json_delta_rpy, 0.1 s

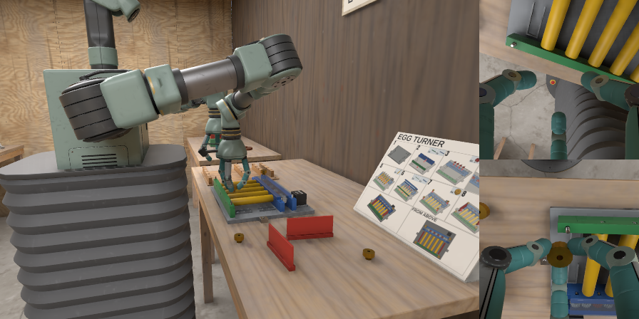R 347 65 114, 0 -1 -100, 47 88 -1, 20, tips 0 -17 146, 16 9 146, -16 10 146. L 340 303 163, 0 0 -100, 78 -63 0, 54, tips 0 35 147, 31 -18 147, -31 -18 147. Base. Camera 171 -808 387, 22 95 -21, 97 -23 -2

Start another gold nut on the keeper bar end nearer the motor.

{"right": {"position": {"x": -0.4, "y": 0.4, "z": -2.3}, "rotation": {"roll": 0.4, "pitch": 0.3, "yaw": 0.4}, "grip": 0.04}}
